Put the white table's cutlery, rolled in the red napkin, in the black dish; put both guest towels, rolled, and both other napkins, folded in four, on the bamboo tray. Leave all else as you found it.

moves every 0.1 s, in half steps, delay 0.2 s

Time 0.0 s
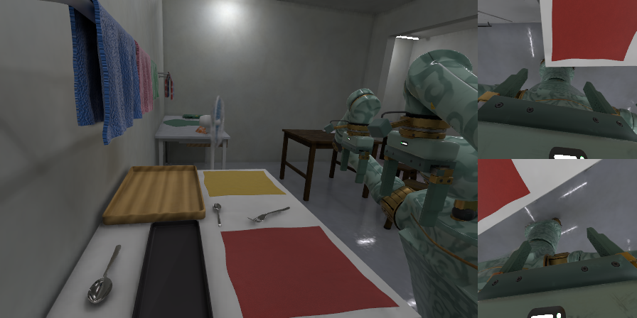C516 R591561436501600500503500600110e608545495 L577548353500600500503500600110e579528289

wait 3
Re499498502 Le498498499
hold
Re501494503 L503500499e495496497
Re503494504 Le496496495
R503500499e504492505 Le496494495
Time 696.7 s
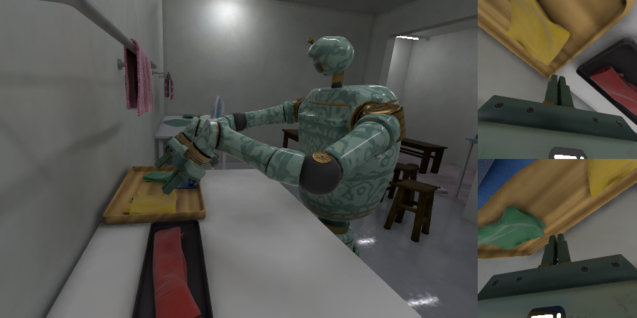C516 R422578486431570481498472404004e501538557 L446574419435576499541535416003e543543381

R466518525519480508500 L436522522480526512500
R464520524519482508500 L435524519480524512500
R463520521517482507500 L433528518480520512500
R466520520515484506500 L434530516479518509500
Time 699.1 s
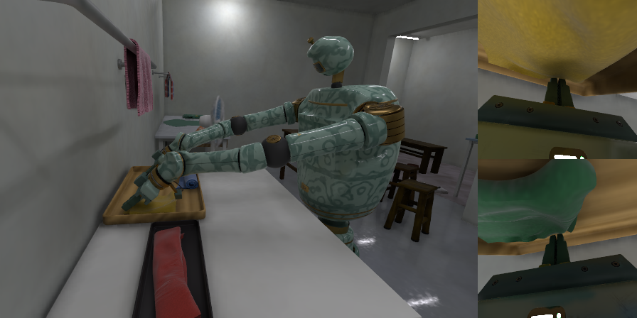C516 R406593495428567483522500403002e501542549 L416593428425566497512510401003e527541421

hold
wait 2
R500500500 L500500500
hold
R503502499 L502500501
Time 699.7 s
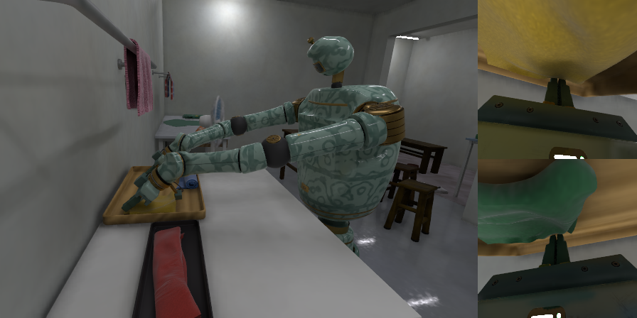C516 R406593495427567483522500403002e501542549 L416593428425566497512510401003e527541421

L502500501
hold
hold
hold
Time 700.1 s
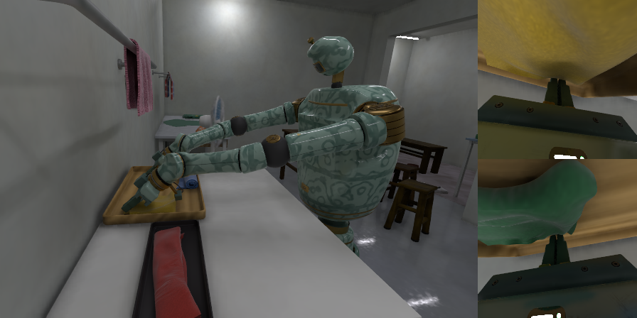C516 R406594494427567483522500403002e501542549 L416593428425566497512510401003e527541422

hold
R500500500 L502500501
L502502501
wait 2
R502502501
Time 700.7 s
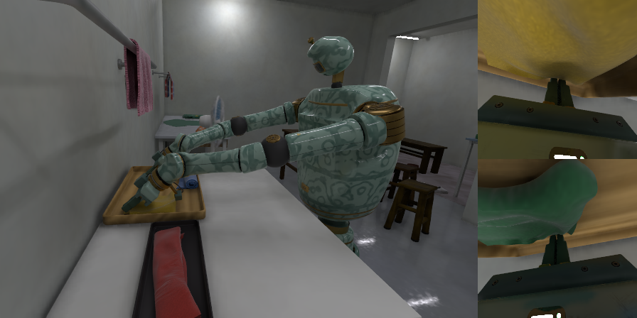C516 R406594494427567483522500403002e501542549 L416593428425566497512510401003e527541422

L501504498
hold
R500502500
hold
hold
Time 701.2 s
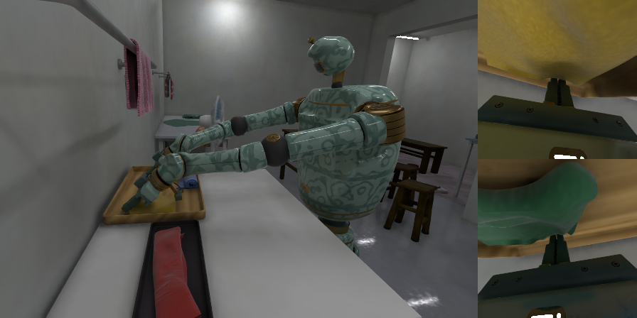C516 R406594495427567483522500403002e501542549 L416593428425566497512510401003e527541423

R501502489 L508502490
R504500480 L513502480
R506500481 L511502481
hold
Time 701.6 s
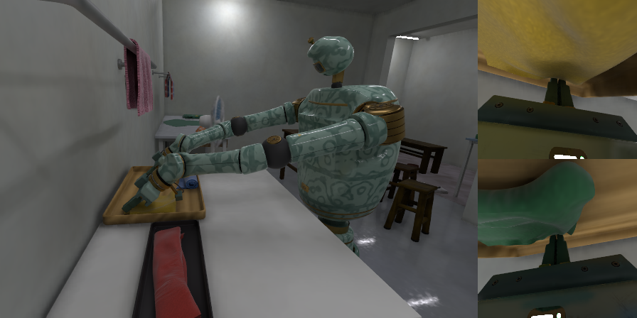C516 R406594493427567483522500403002e501542548 L417593426425566497512510401003e528543416

hold
hold
R501488494 L508490490
R501478489 L512480482
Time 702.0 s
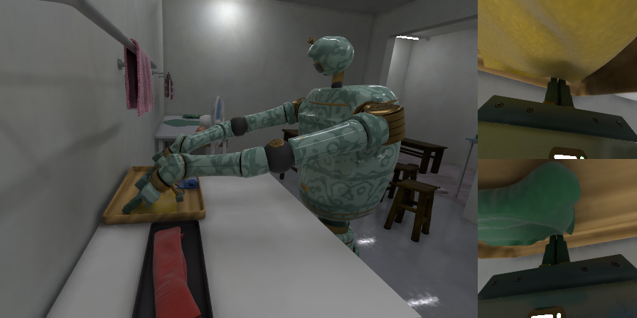C516 R407594492427567483522500403002e501542547 L417593425425566497512510401003e529543415

R502478492 L509484484
R502490496
hold
L502498501
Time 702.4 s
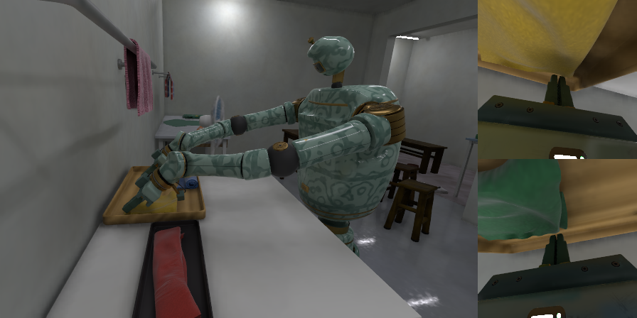C516 R407591490427567483522500403002e500541547 L419591423425566497512510401003e530544409

hold
R503498499
R503498499 L502498501
R509492500 L508490502497500501500
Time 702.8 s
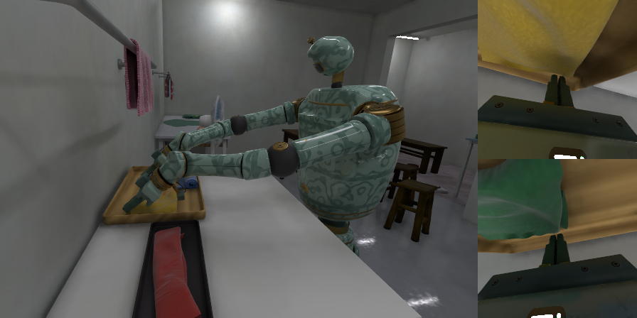C516 R407591490427567483522500403002e500541547 L419591423425566497512510401003e530544408

R516482500501500503500 L517482502
R524468497500500504500 L527472505498498504500
R532462495498500504500 L534464505498496504500
R538462493497500505500 L539462503495496504500
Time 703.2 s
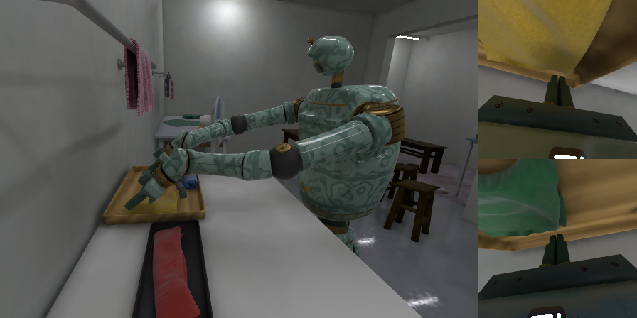C516 R410587490426566483522500403002e501540551 L422587423424565496513508401003e532544402

R539464492499500506500 L541464500494498506500
R542468489501500507500 L544468494496498507500e523500449
R543468487498500508500 L544470490498498508500
R544470485497500510500e503496520 L542470489498498508500
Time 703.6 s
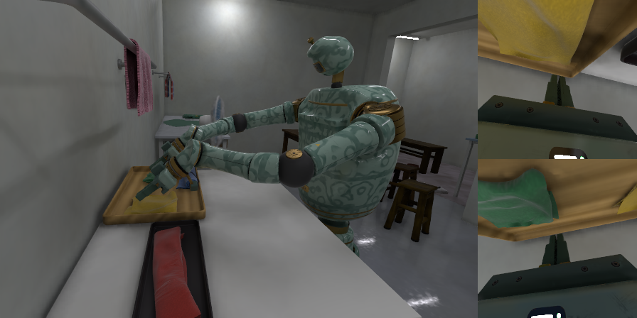C516 R418580488424562483522500403002e501539558 L431579423422562492515506401003e537545392

R544470485497500510500 L544470490498498508500
R543472485498500508500 L544472490495498509500
R542474486498500508500 L542474489496498507500
R534476489498500508500 L533476490499498506500
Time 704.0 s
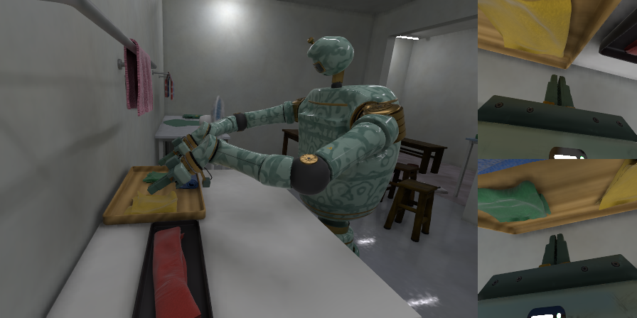C516 R428573485420556481522500403002e502539562 L440573421418556489516504401003e543546382

R525482491 L523482495499500506500
R514492496501500503500 L513492498
hold
hold
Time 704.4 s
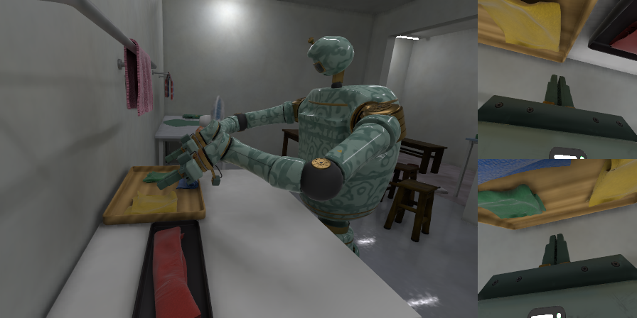C516 R434570483417553481523500403002e502539563 L446569420416553488516504401003e547546378

hold
R505496496492504498538 L504496497506496501537
R508492489485506499500 L507494495514492503500
R513490480476508498500 L513490493521490507500
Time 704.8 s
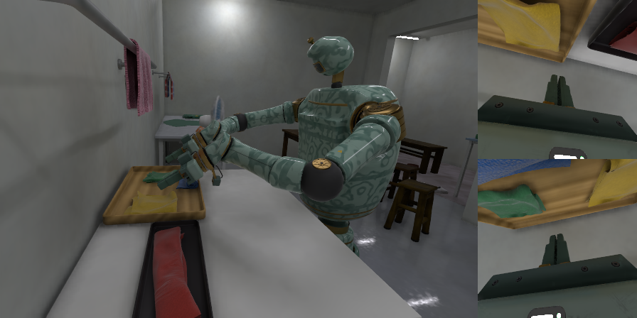C516 R434570483417553481521498402017e502540563 L446569419416553488517506402008e547546378

R516488475470512497500 L514486492526488510500
R517486473467514498500 L514486492531486510500
R516486475467514498500 L515486490531486510500
R515486476467512498500 L516488491531486510500
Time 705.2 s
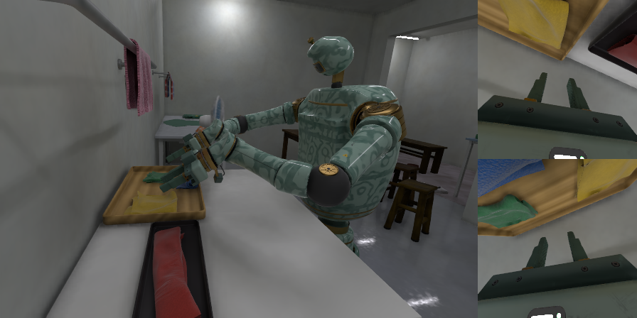C516 R437567478417550477513477404040e503543561 L448567417414549491525526407040e551549376

R516486475467512498500 L516486491531486510500
R519486474467512498500 L515486490531486510500
R516486475467514498500 L515486490531486510500
R516486475467514498500 L515486490531484510500
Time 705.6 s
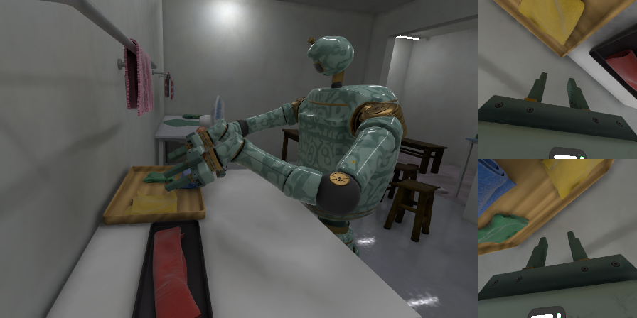C516 R440564473415546473503453412040e504548558 L452564415411545493531549419040e556552373

R516484475467512498500 L515486490531484510500
R518486476467512498500 L514486492531486510500
R517486477467514498500 L515486490531486510500
R516486475467514498500e506518476 L515486490529486509500
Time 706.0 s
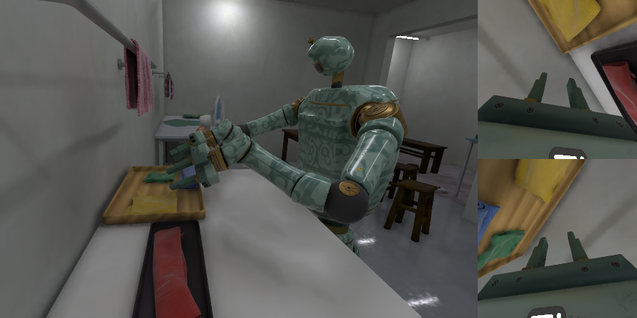C516 R444562467414541470493433426040e506553553 L455561413409540493535569437040e560556372

R516486475467512498500e508518477 L516486488529486509500
R515486476467512498500 L516486491531486510500
R517486477468512496500 L515486490530486512500
R518486476468512496500 L515486490530486512500
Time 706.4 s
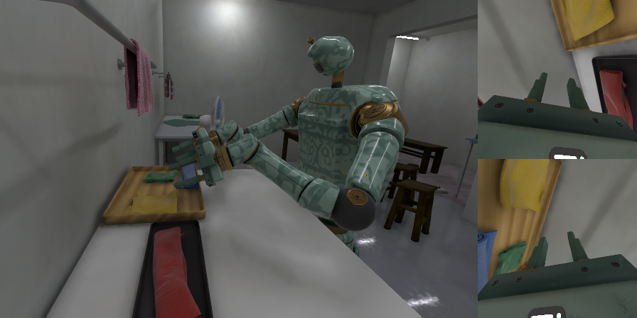C516 R447559462412535469485417447040e508558548 L458559410407535492535584458040e564560372

R516484475467514498500 L515486490531484510500
R515486476467514498500 L515486490531484510500
R517486477469512499500 L516486488529486509500
R515484476470512502500 L515486490526488512500
